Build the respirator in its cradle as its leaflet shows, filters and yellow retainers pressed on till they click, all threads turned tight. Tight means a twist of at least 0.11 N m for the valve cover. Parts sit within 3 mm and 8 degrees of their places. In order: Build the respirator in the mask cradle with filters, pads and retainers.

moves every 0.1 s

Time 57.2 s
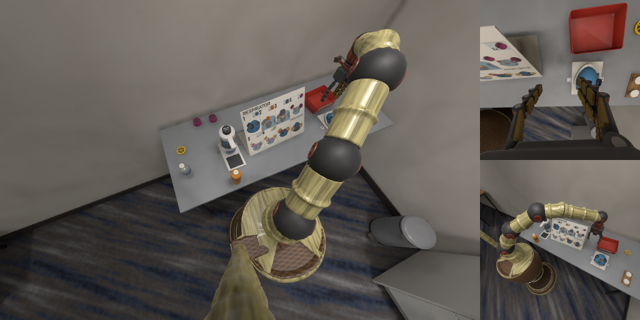C566 R624668427500600501589499545080e582566336

R445470507499478500500
R444474508500477500500
R443477508500477501500
R443481507500477501500
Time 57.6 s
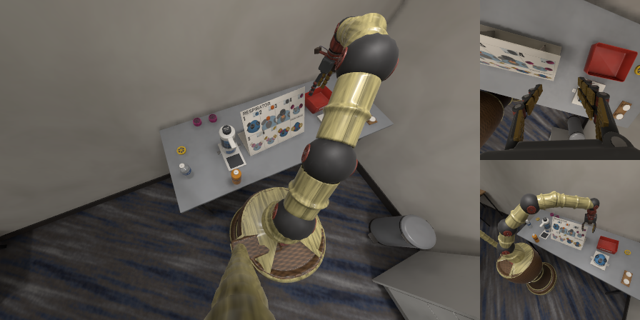C566 R601658430501600500569499572080e571558334

R443484507500476501500
R442488507499475501500
R441490507500475501500
R441495505500475501500
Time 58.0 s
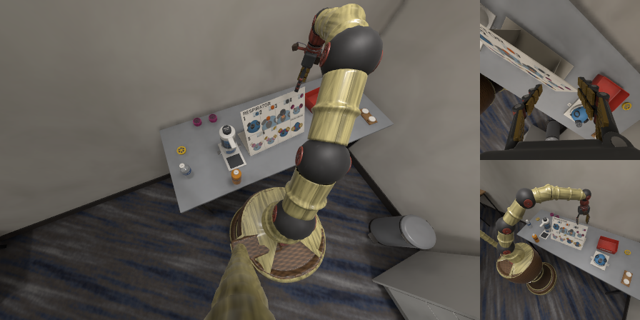C566 R577654434500600500539500592080e560554334

R441497503500475500500
R441500501500474500500
R441502500500474501500
R442505498500475501500
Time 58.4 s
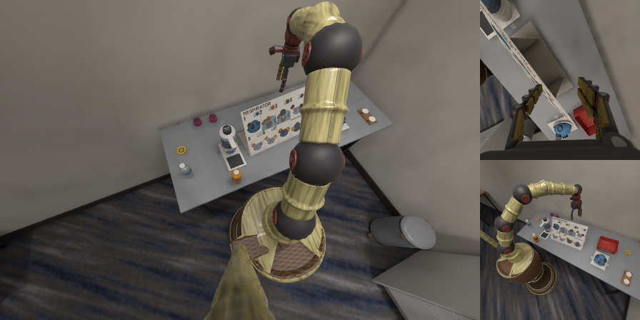C566 R553655434500600500502500600080e550553334

R442508496500475501500
R443511493500475501500
R443513491500475501500
R444514490500475500500
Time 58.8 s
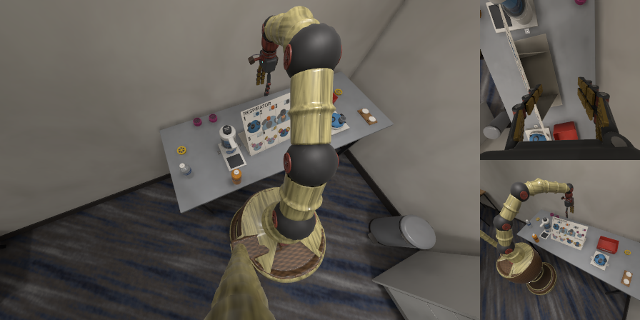C566 R529660432500600500466500594080e539553333

R444516490500475500500
R445519490501476501500
R446522489500477501500
R447524490500477501500
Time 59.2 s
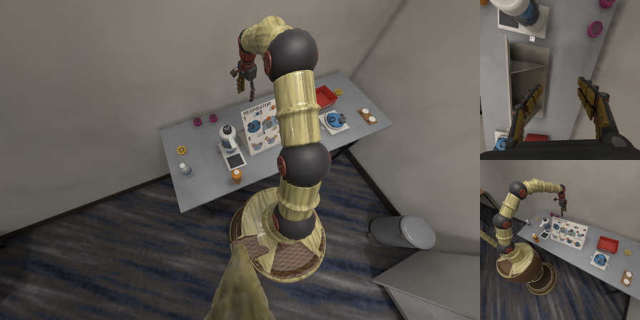C566 R506669428501600500435501576080e529555334

R447526492500478501500
R447529495500479501500
R448531498500479501500
R450534502501480501500
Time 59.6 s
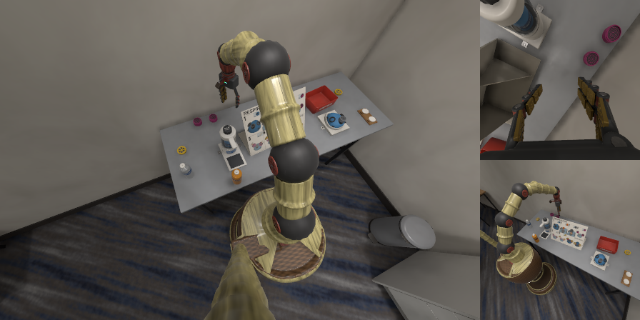C566 R484682426501600499415501552080e518563338

R451537505501482501500
R453539508500484501500
R456539511500486501500
R462537513501488501500
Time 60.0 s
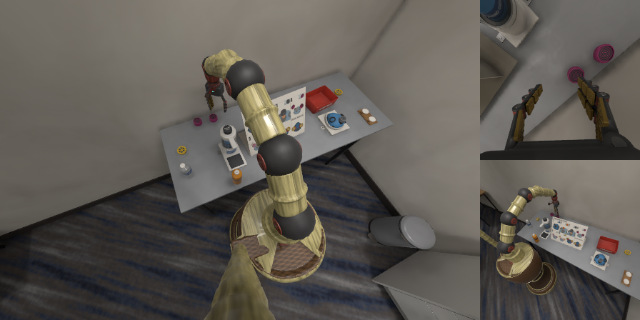C566 R464699430501600499405501531080e506578345

R468533513501491501500
R476527511501494501500
R484521509501496501500
R491515505501498501500
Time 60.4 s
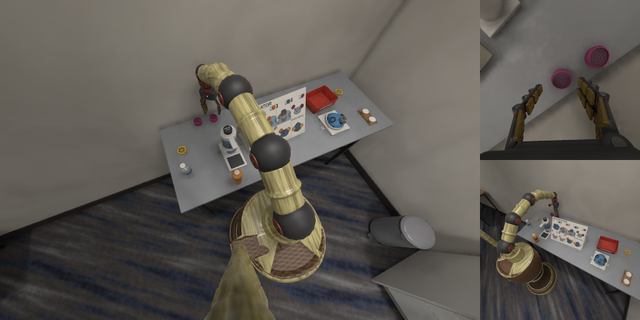C566 R454711434501600499403501522080e499593350

R497510502501499501500
R500504500
R501501499
R501499499
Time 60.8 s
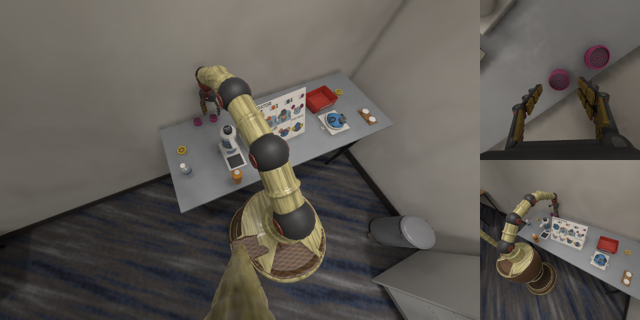C566 R453713434500600500402500522080e498596350

hold
hold
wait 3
R503498499
R504499500
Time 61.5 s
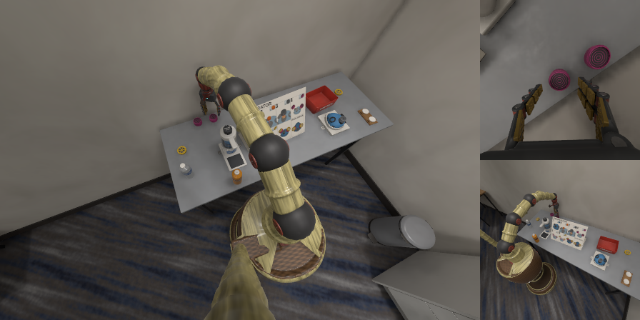C566 R454713434500600500402500522080e498596350

hold
R502498499
hold
hold
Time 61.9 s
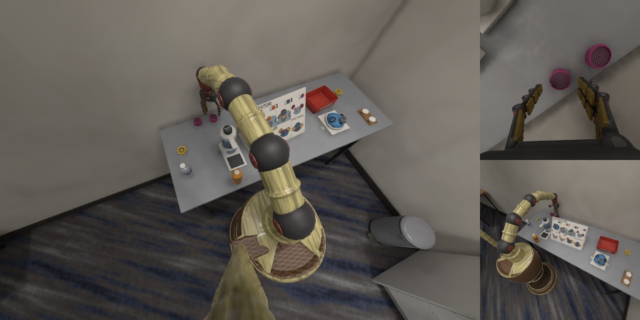C566 R454713435500600500402500522080e498596351

R501504498
R501510497
R501516496
R501517497
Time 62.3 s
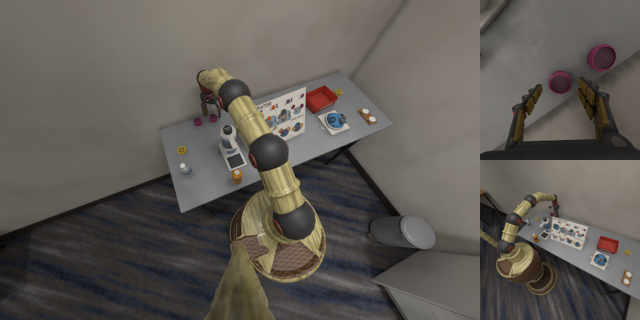C566 R454718434500600500402500522080e498598351

R501516497
R501512498
R501506499
R501502499
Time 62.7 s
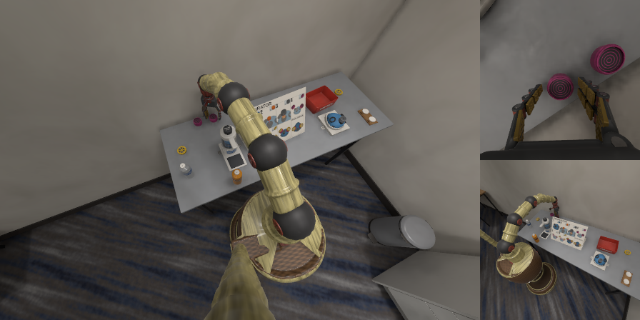C566 R454724433500600500402500522080e497602352

hold
hold
hold
R502498499500500501466
hold
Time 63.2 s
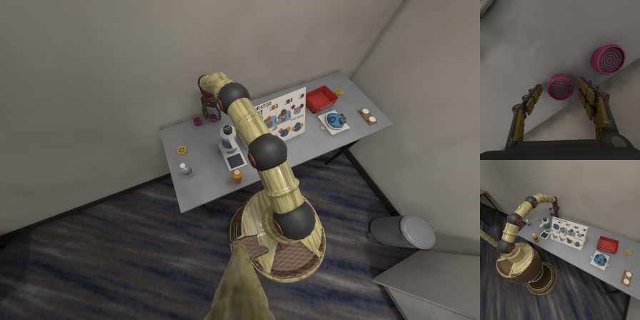C566 R454724433500600500402500522080e497602352

R502498499500500500500
hold
hold
hold
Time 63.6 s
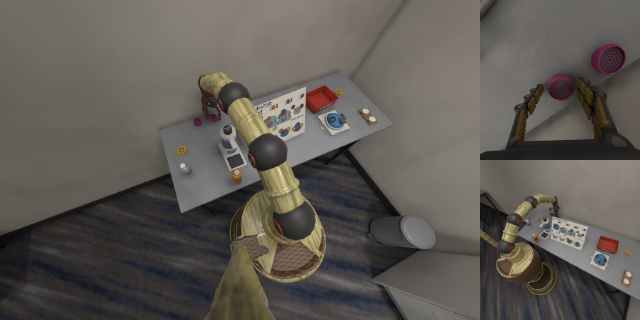C566 R454724433500600500402500522072e497602352

hold
hold
hold
hold
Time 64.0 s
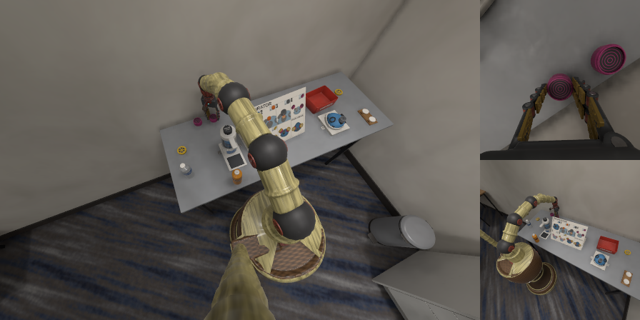C566 R454724433500600500402500522056e497602352

hold
hold
R501497499
R501494499
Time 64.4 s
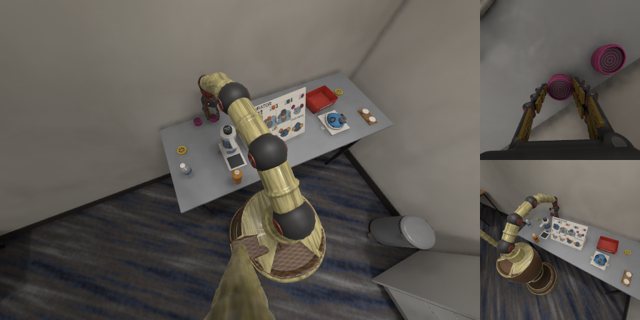C566 R454724433500600500402500522056e497602352

R502488499
R508480496
R515474493500499500500
R525468489500499499500
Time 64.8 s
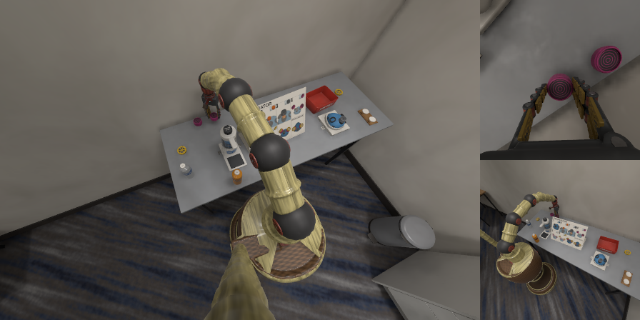C566 R457718432500600500402500521056e500595350

R533463487500498498500
R541458485501498497500
R547454484501497496500
R551452484500496495500
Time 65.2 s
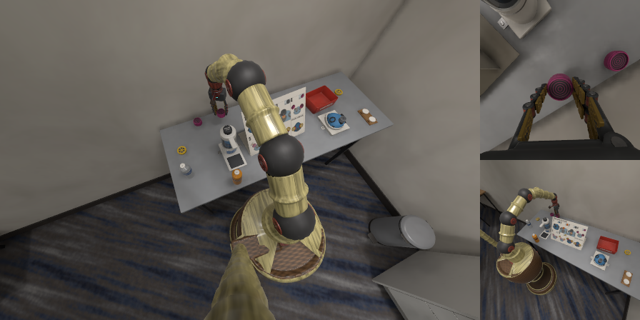C566 R472701427503600503402502518056e508576343

R553452486500496495500
R553453489500496495500
R554453492501495494500
R555453496501495493500
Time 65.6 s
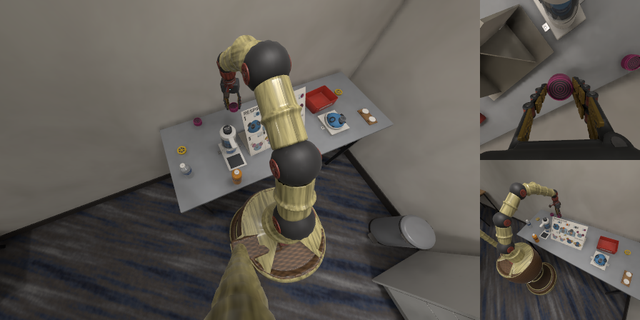C566 R493682423509599505401508512056e519560333

R555454499500495493500
R557455502500495493500
R559457504501494493500
R560460505501494493500
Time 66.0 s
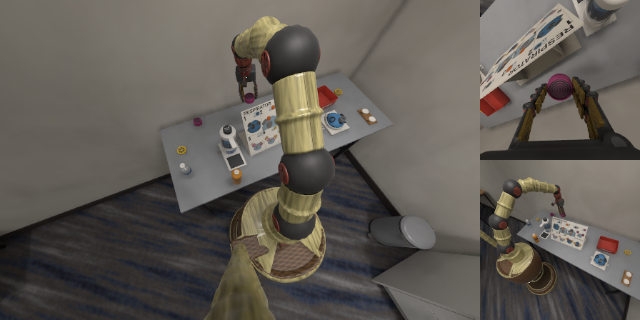C566 R516664424517598507402517504056e528550326

R562464503500494492500
R565469502501494492500
R567474500501494492500
R569482495501494492500
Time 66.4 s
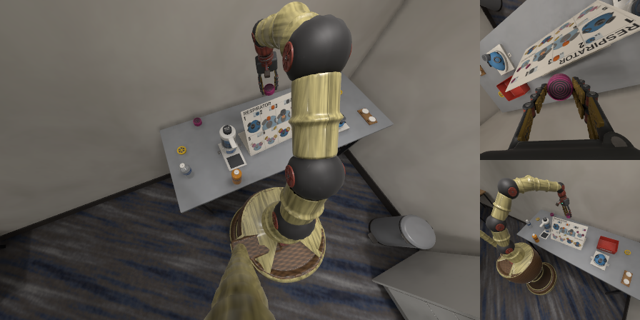C566 R542652425526596510404526496056e537544321

R570489491500494492500
R570497489500494492500
R569505487500494492500
R568513486500495492500
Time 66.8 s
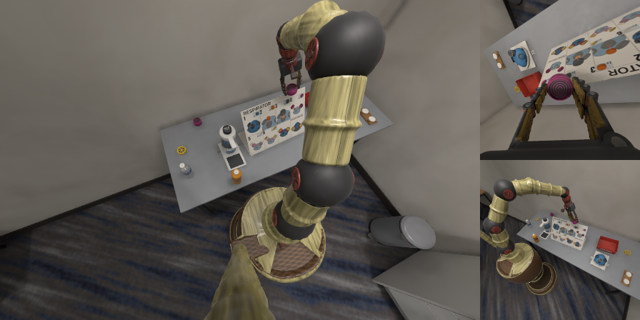C565 R570651421534593513408536487056e545541316

R566519487500495492500
R564524489500495492500
R562530492500495492500
R560535495500495492500
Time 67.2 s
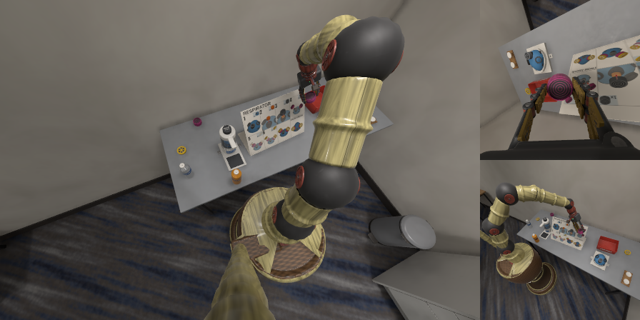C565 R597661417542589516413545481056e554544318

R558538497500495493500
R556541500500496493500
R554543501500496494500
R551545503500496494500
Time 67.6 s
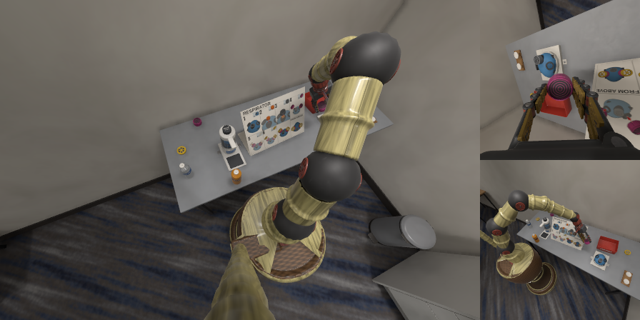C565 R620678417549586518418552475056e564554326

R549544504500497495500
R544542504500498496500
R538537504500498496500
R529529503
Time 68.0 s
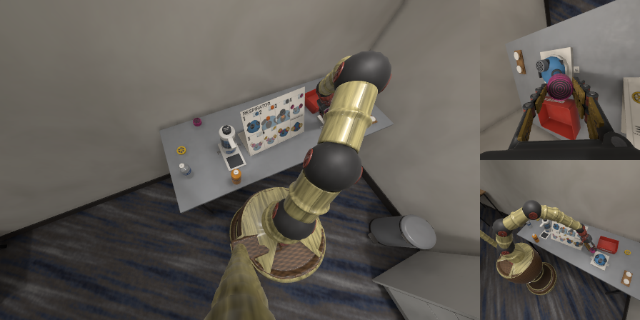C566 R638696419552583519422556472056e574567334

R522522502501499498500
R515515502
R509511501
R504505501
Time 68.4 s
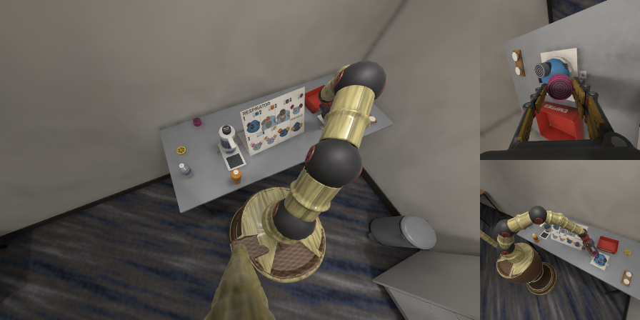C566 R645704421553582520423557471056e578574337

hold
R500498499
hold
R500498499
hold
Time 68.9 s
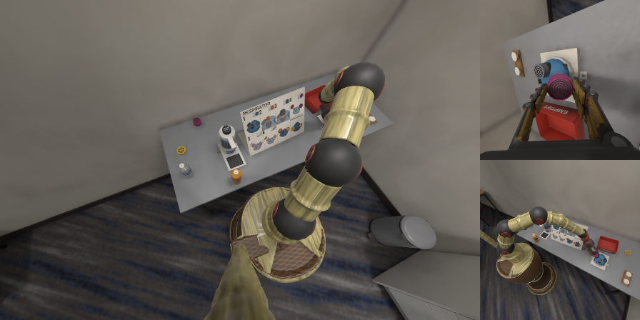C566 R646705421553582520423557471056e579575337

hold
hold
R498498498
R497498498
hold
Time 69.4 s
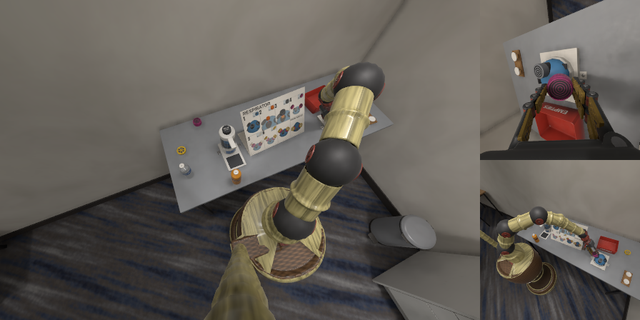C566 R646705421553582520423557471056e578575337

hold
hold
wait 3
R501500500
R504502501
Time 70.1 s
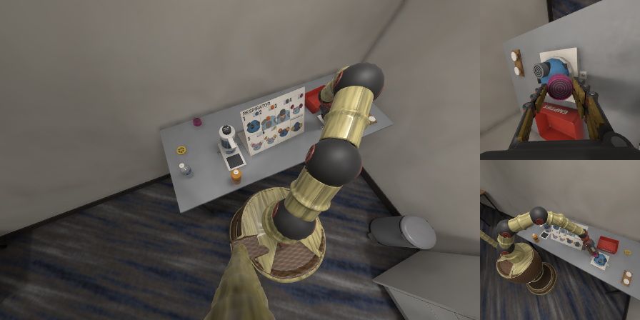C566 R646706421553582520423557471056e579575338

R505503501
R504503501
R503503500
R503502500
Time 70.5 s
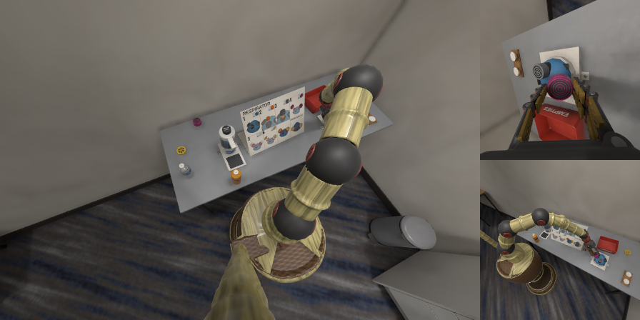C566 R648708422553582520423557471056e580577339

R502503500
R502503500
R503504500
R504504500
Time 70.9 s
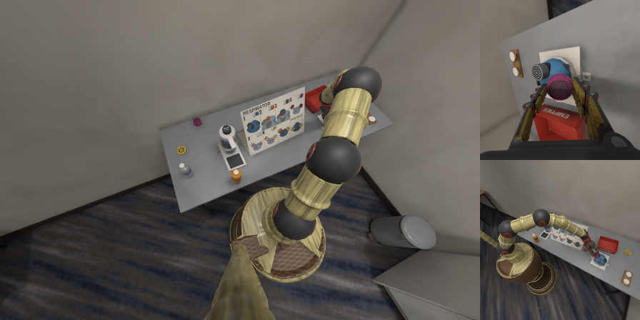C565 R650709423554582520423557472056e581579340

R505507501500499500500
R506509502
hold
hold
